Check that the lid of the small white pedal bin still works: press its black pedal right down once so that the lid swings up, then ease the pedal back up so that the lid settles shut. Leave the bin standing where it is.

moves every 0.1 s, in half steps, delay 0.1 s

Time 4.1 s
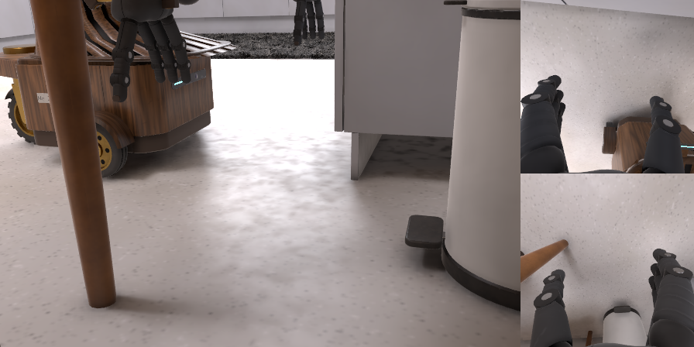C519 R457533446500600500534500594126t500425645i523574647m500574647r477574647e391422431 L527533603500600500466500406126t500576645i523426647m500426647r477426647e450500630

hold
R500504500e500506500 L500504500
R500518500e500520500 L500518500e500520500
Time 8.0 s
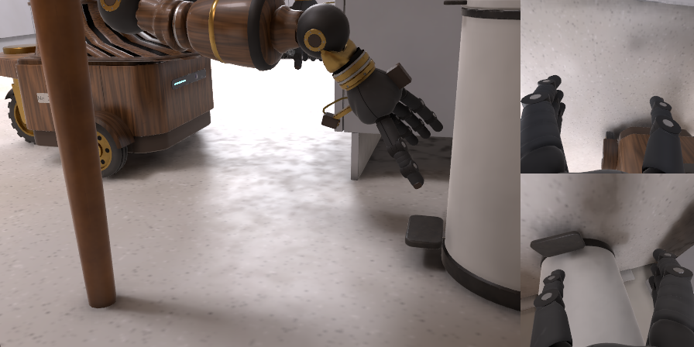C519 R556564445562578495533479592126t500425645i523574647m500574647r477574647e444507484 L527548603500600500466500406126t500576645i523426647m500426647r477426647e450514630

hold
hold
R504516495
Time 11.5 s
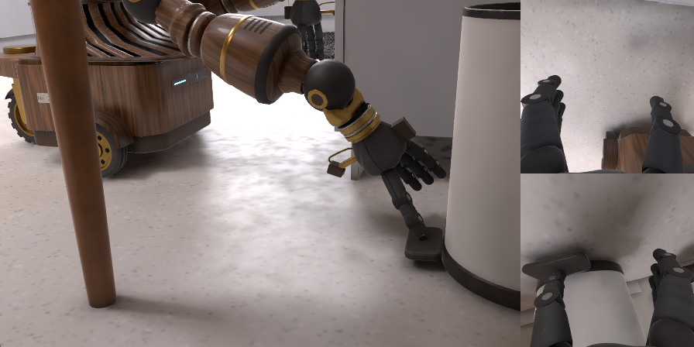C519 R559583443562578496533479592126t500426646i523574647m500574647r477574647e454503484 L527548603500600500466500406126t500576645i523426647m500426647r477426647e450514630

R500492500
R500494500
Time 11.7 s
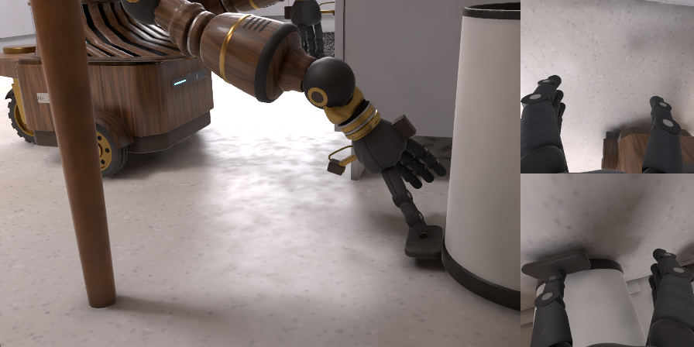C519 R559582443562578496532479592126t500426646i523574647m500574647r477574647e453503484 L527548603500600500466500406126t500576645i523426647m500426647r477426647e450514630

R500496500
R500496500
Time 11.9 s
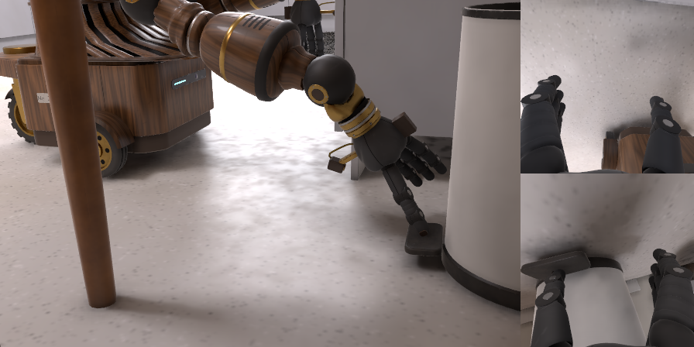C519 R559581442562578496532479592126t500425645i523574647m500574647r477574647e453503484 L527548603500600500466500406126t500576645i523426647m500426647r477426647e450514630

hold
R497502501t500499500
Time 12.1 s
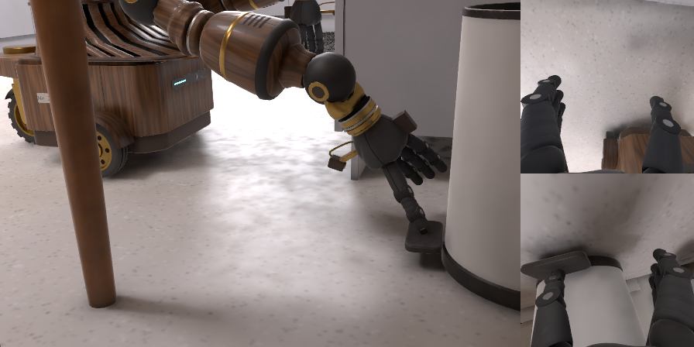C519 R559580442562578495533480592126t500425645i523574647m500574647r477574647e453504484 L527548603500600500466500406126t500576645i523426647m500426647r477426647e450514630

R497504501t500499499
R497504501
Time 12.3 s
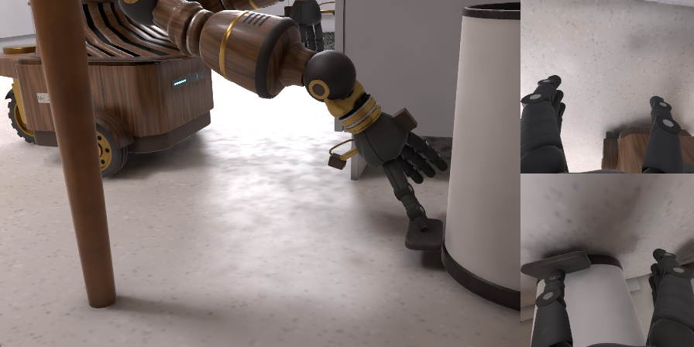C519 R559580442562578495533480593126t500425646i523574647m500574647r477574647e452504484 L527548603500600500466500406126t500576645i523426647m500426647r477426647e450514630

hold
R497506501
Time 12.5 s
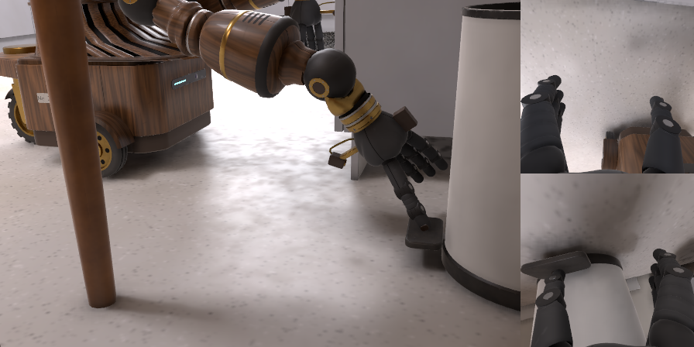C519 R559579442562578494533481593126t500425645i523574647m500574647r477574647e452504484 L527548603500600500466500406126t500576645i523426647m500426647r477426647e450514630

R497506503
hold
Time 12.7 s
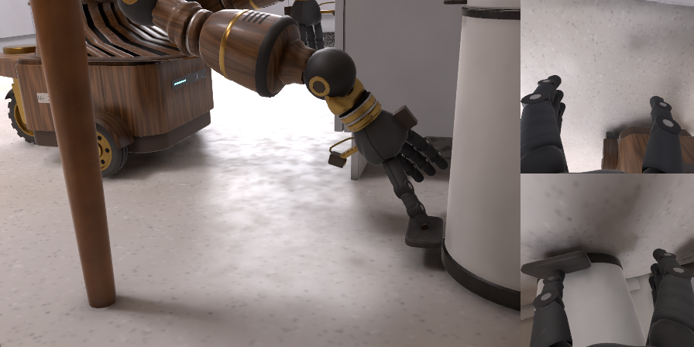C519 R559579442562578494533481593126t500425645i523574647m500574647r477574647e452504484 L527548603500600500466500406126t500576645i523426647m500426647r477426647e450514630

R497504501
hold
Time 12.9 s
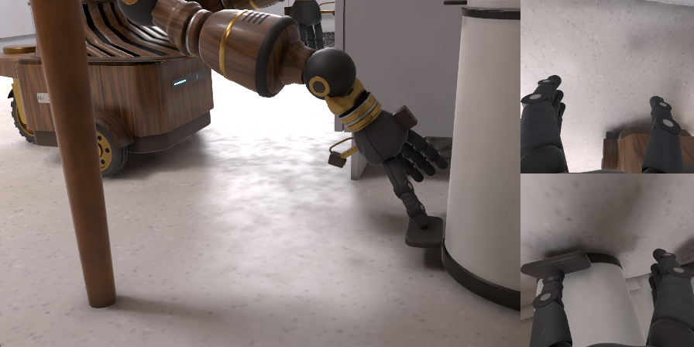C519 R559579442562578494532481593126t500424645i523574647m500574647r477574647e452504484 L527548603500600500466500406126t500576645i523426647m500426647r477426647e450514630

R499502502
hold
hold
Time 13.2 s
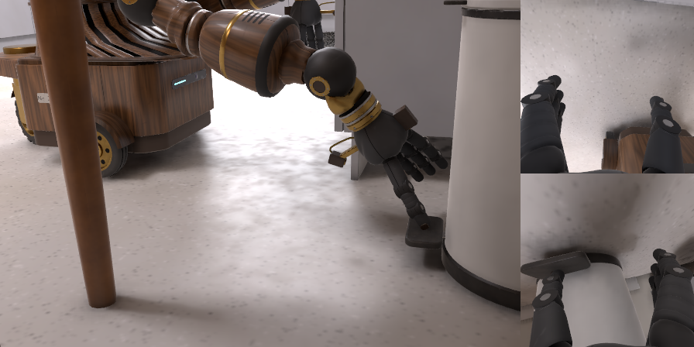C519 R559579442562578495532480593126t500424644i523574647m500574647r477574647e452504484 L527548603500600500466500406126t500576645i523426647m500426647r477426647e450514630

R497502501
hold
hold
